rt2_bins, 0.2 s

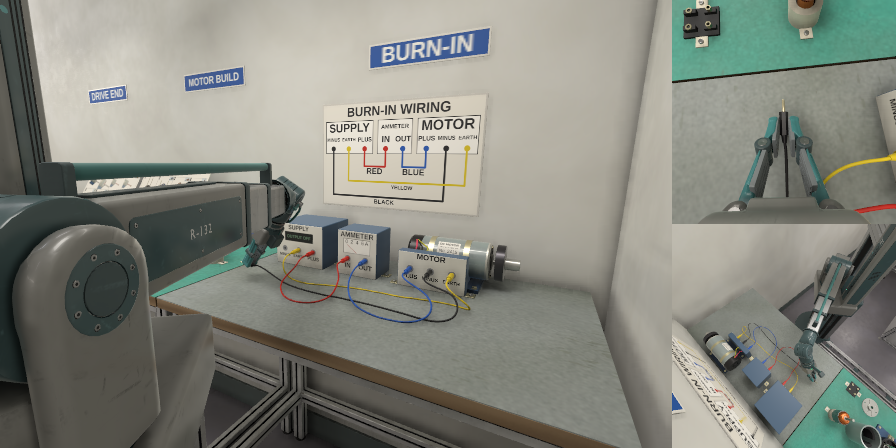R 170 694 55, -42 41 -81, 69 72 0, 11. Base. Camera 238 -257 337, 17 97 -19, 99 -17 0

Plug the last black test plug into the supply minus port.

0 130 131 138 128 128 105 255 128 128 128
